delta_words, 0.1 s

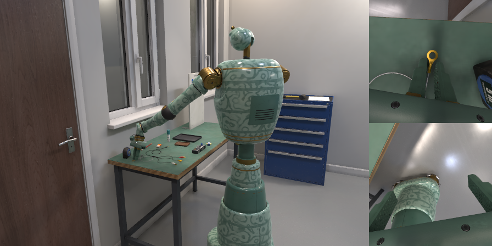R 449 535 2111, 0 100 0, 94 0 33, 110. L -347 654 1697, -23 94 -26, -77 -1 64, 13. Base. Camera 669, -1 24 97, 100 2 0

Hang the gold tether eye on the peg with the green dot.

R right 0 L right 0 close 13 B500500500
